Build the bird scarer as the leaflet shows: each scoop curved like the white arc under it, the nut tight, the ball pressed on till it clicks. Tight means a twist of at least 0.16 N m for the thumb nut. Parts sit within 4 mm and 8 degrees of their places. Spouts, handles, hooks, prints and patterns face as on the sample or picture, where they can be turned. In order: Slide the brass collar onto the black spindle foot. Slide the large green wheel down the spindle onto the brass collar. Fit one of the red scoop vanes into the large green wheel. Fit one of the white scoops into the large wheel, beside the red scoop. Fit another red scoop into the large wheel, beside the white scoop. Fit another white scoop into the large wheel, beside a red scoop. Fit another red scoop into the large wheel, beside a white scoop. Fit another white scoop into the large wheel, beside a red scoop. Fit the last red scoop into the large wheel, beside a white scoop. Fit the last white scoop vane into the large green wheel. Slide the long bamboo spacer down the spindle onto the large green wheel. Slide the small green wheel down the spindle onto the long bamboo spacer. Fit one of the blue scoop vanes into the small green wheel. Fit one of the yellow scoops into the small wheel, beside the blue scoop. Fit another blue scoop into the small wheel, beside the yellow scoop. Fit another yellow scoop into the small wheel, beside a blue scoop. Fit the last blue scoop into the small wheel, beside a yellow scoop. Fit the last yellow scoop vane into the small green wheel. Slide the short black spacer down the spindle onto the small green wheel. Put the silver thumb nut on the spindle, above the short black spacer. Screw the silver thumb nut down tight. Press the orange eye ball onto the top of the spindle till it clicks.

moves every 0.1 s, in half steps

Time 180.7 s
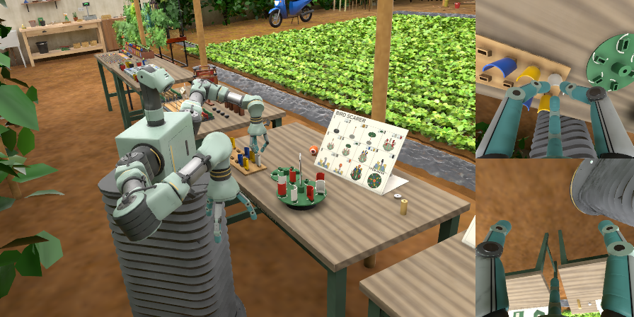C524 R477664501501600499529500596142t500418647i571541647m429541647e428625455 L508707724500600500597500478020t500518646i515491646m484491646e442626737

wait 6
L499496498
hold
hold
L497506499
L500516500
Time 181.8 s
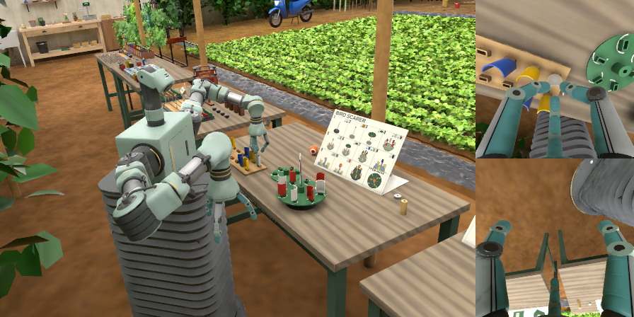C524 R477664501501600499529500596142t500418647i571541647m429541647e428625455 L508708724500600500597500478020t500518646i515491646m484491646e442626737

L500530500
L500536500t500496500i497502500m503502500
L499536498i496502500m504502500
L497528499t500495500m504502500
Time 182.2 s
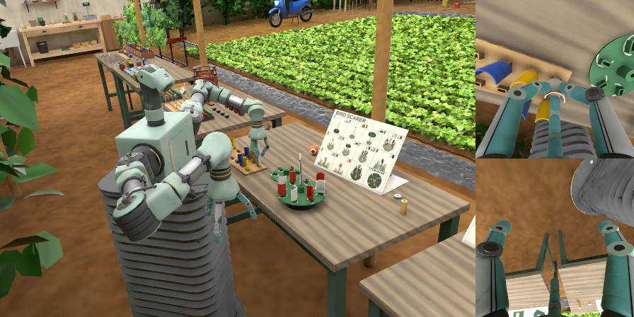C524 R477664501501600499529500596142t500418647i571541647m429541647e428625455 L508714724500600500597500478015t500515646i513492647m486492647e444628737

L497516499t500495500i496502500m504502500
Lt500495500i496502500m504502500
Lt500495500i496502500m504503500
Lt500495500i496503500m504503500
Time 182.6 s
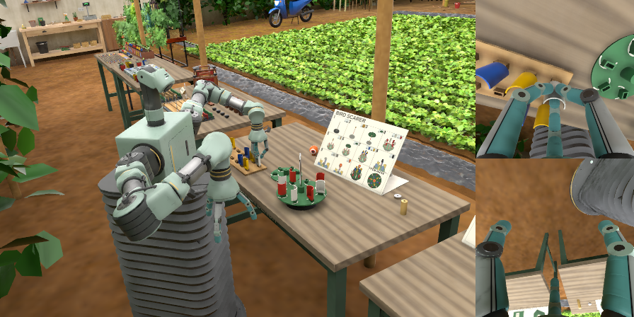C524 R477664501501600499529500596142t500418647i571541647m429541647e428625455 L508716724500600500597500478005t500510647i509495647m490494647e445628737

Lt500499500i496503500m500501500
Lt500496497i494503496m506504496
Lt500489493i485508489m516509489
Lt500481488i478512482m524513482
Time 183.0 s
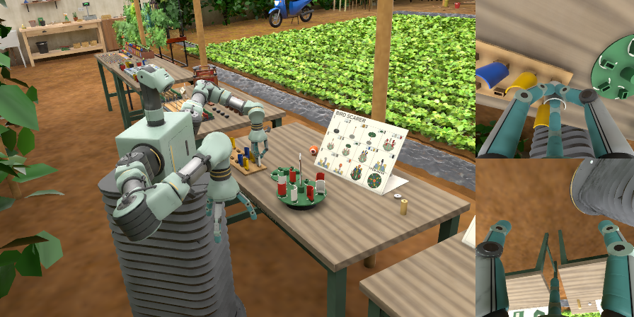C524 R477664501501600499529500596142t500418647i571541647m429541647e428625455 L508716724500600500597500478001t500508646i507497646m491495646e445628737

Lt500481488i477512482m525514481
hold
L497486499t500483490i478512483
L497472499
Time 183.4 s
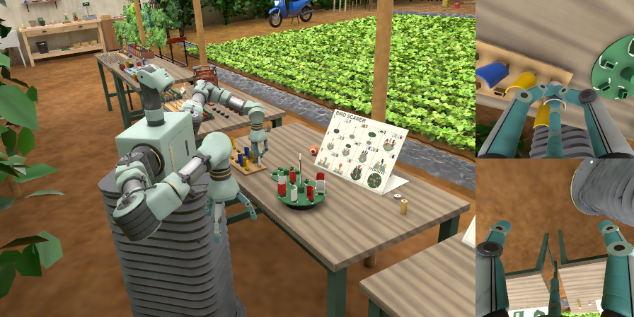C524 R477664501501600499529500596142t500418647i571541647m429541647e428625455 L508716724500600500597500478000t500506645i506497645m492495646e445628737

L498454501m524513482
L497440499
L503434491500496500500e492494501
L508436480500490500500e500502500
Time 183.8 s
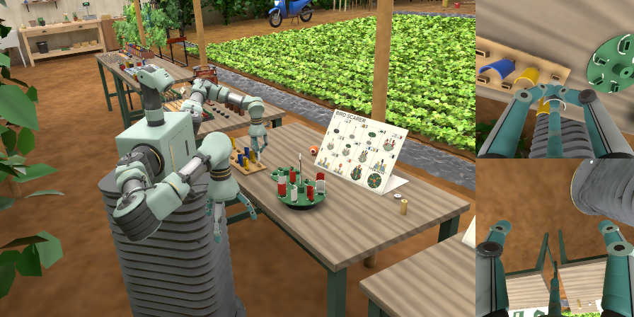C524 R477664501501600499529500596142t500418647i571541647m429541647e428625455 L508707724500600500598500478000t500506645i506497645m492495646e443626737

L519446467500476500500
L526460458500464500500
L530470450500454500500
L533478447500450500500
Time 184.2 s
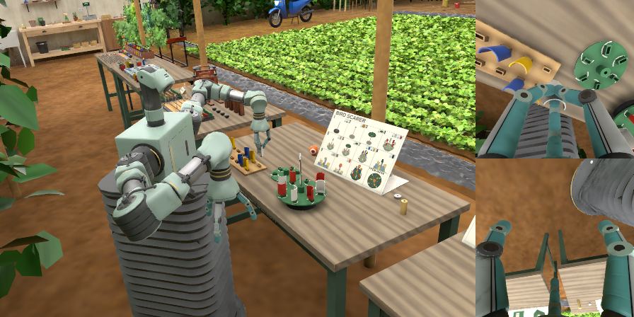C524 R477664501501600499529500596142t500418647i571541647m429541647e428625455 L512700718500600500600500496000t500506645i506497645m492495646e446628737

L533484445500450500500
L533488445500450500500
L533490445500450500500
L533492445500450500500
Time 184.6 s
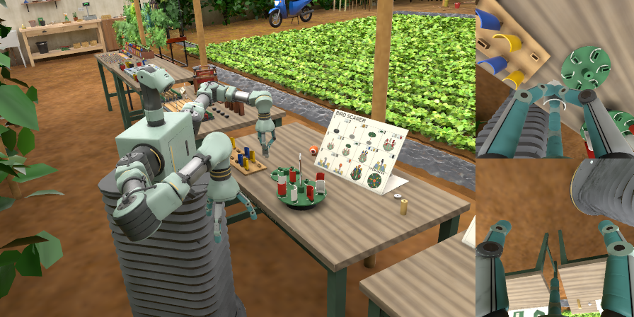C524 R477664501501600499529500596142t500418647i571541647m429541647e428625455 L518698709500600500597500525000t500506645i506497645m492495646e454631736

L533492445500452500500
L533492445500452500500
L533492445499450498500
L533492447501450497500
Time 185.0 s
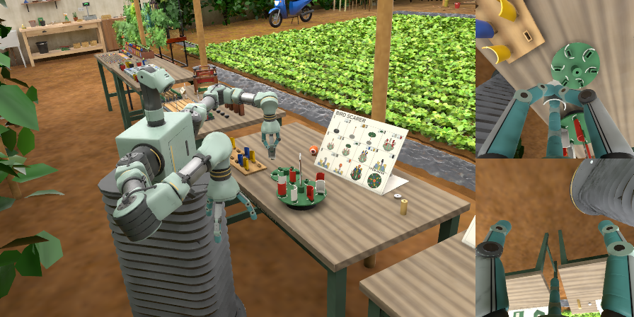C524 R477664501501600499529500596142t500418647i571541647m429541647e427625455 L524697699500600500586500551000t500506645i506497645m492495646e463634734

L533492447499450498500
L533492445500450500500
L533492445500450500500
L534492445500450500500
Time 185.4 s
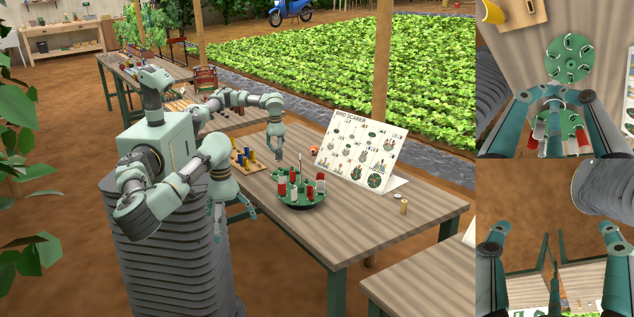C524 R477664501501600499529500596142t500418647i571541647m429541647e427625455 L530696690500600500567500574000t500506645i506497645m492495646e472638730

L534492445500452500500t499483489m524512483
L533492445500452500500
L533492445500450500500
L533492445500450500500
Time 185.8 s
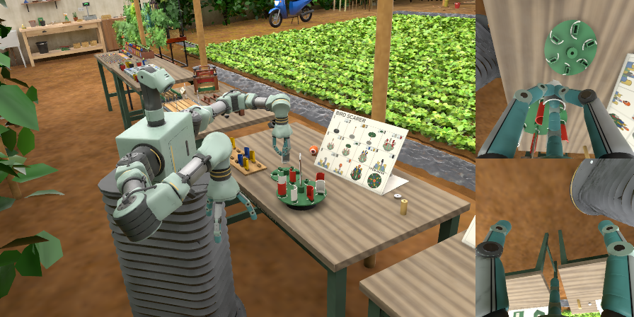C524 R477664501501600499529500596142t500418647i571541647m429541647e427625455 L536695681500600500543500590000t500506645i506497645m492495646e481641725

L533492447499450498500
L533492447499452498500
L533492445499450498500e554510459
L533492445500450500500
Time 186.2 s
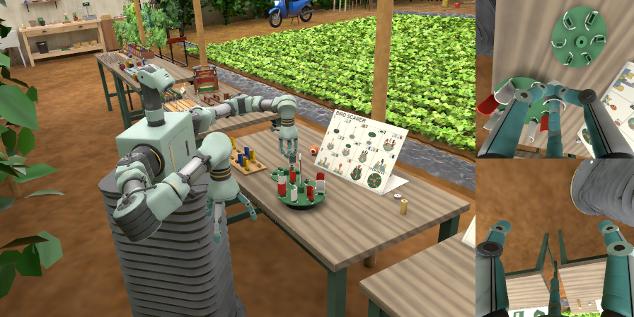C524 R477664501501600499529500596142t500418647i571541647m429541647e427625455 L543694672501600500516500599000t500506645i506497645m492495646e490644719

L533492445500450500500
L533492445500452500500
L533494447500452500500
L533494447499450498500
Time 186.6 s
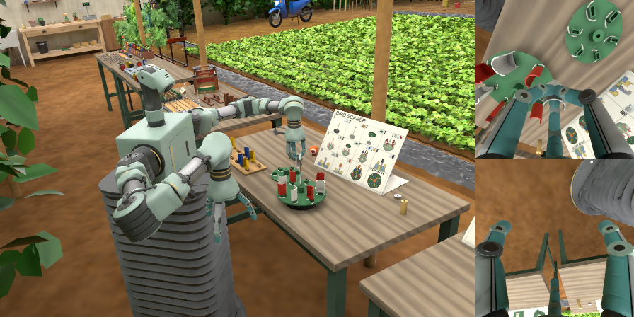C524 R477664501501600499529500596142t500418647i571541647m429541647e427625455 L548694663500600500487500599000t500506645i506497645m492495646e499646712

L533498447499450498500
L531500448499454498500
L524508456500464500500
L517510469500478500500
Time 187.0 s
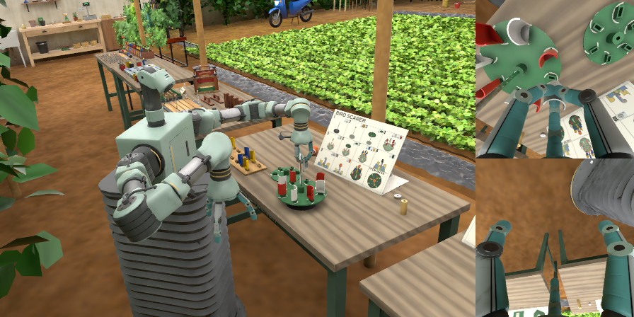C524 R477664501501600499529500596142t500418647i571541647m429541647e427625455 L554694654501600500460500592000t500506645i506497645m492495646e505648704

L509508482
hold
hold
hold
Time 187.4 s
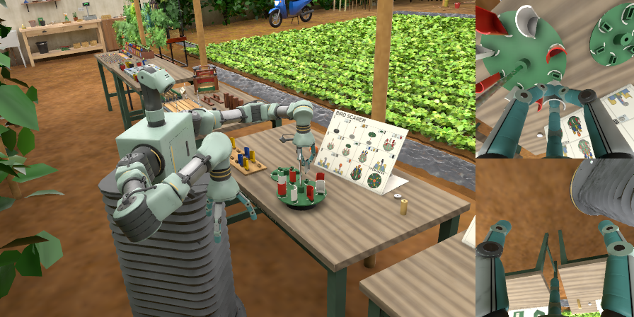C524 R477664501501600499529500596142t500418647i571541647m429541647e427625455 L556695652500600500456500590000t500506645i506497645m492495646e507649702

hold
L498498501
hold
L498498501500498500500
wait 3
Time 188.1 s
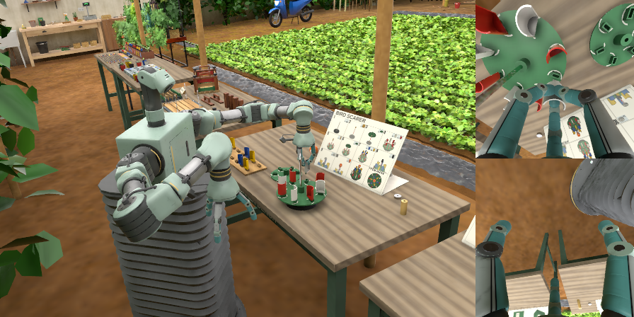C524 R477664501501600500529500596142t500418647i571541647m429541647e427625455 L556696652500600500456500590000t500506645i506497645m492495646e507649702

L498508501501498497500
L498520501501496497500t499483489m524511483
L496534501501494497500
L496542501501494497500
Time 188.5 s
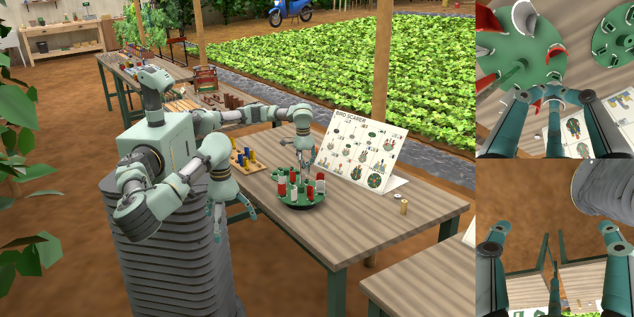C524 R477664501501600500529500596142t500418647i571541647m429541647e427625455 L556699652501600501454500589000t500506645i506497645m492494646e507651702

L498542501
L498538501
L498532501
L498528501
